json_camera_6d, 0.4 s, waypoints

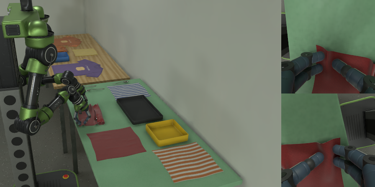R -373 184 1924, -3 90 43, -98 5 -17, 14, tips 0 -16 144, 12 16 146, -12 15 146. L -430 88 2125, -3 90 43, 94 -12 32, 13, tips 0 15 144, 12 -14 145, -12 -16 145. Base. Camera 1014, 3 -90 -43
{"right": {"position": [-0.373, 0.184, 1.924], "rotation": [0.176, 0.428, -0.886, -0.984, 0.052, -0.171], "gripper": 0.014, "thumb": [0.000, -0.016, 0.144], "index": [0.012, 0.016, 0.146], "middle": [-0.012, 0.015, 0.146]}, "left": {"position": [-0.430, 0.088, 2.125], "rotation": [-0.345, -0.410, 0.845, 0.938, -0.124, 0.323], "gripper": 0.013, "thumb": [0.000, 0.015, 0.144], "index": [0.012, -0.014, 0.145], "middle": [-0.012, -0.016, 0.145]}, "base": [0.000, 0.000, 0.000]}

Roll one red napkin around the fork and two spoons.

{"right": {"position": [-0.370, 0.187, 1.926], "rotation": [0.176, 0.428, -0.886, -0.984, 0.053, -0.170], "gripper": 0.000, "thumb": [0.000, -0.002, 0.139], "index": [0.012, 0.004, 0.142], "middle": [-0.012, 0.003, 0.142]}, "left": {"position": [-0.426, 0.090, 2.128], "rotation": [-0.344, -0.409, 0.845, 0.938, -0.123, 0.323], "gripper": 0.000, "thumb": [0.000, 0.001, 0.139], "index": [0.012, -0.002, 0.142], "middle": [-0.012, -0.004, 0.142]}, "base": [0.000, 0.000, 0.000]}
